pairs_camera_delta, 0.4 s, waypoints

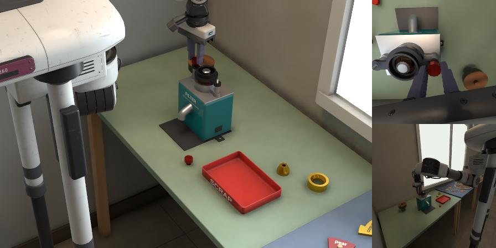R 30 -203 1894, -1 79 61, -71 -44 55, 25. Base. Camera 1212, 2 -79 -61

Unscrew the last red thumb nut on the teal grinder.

position x=-1 y=+0 z=+0 rotation rx=+0.9 ry=-43.9 rz=-33.6 grip=-24 | base forward=+0 left=+0 turn_left=+0.0
